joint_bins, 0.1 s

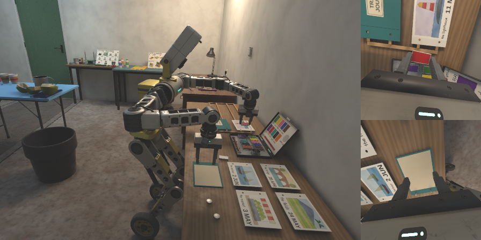R joints 116 90 -112 113 -89 94 -78, 343 -426 96, 0 0 -100, -98 -19 0, 60. L joints 91 11 -91 64 82 -105 -30, 525 101 88, -3 31 -95, 99 12 0, 46. Torso joints 311. Base. Camera 402 -1204 596, -21 90 -38, 97 24 4

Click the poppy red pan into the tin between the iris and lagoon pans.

128 128 128 128 128 128 128 138 126 113 129 113 127 129 131 82 128 128 128 128
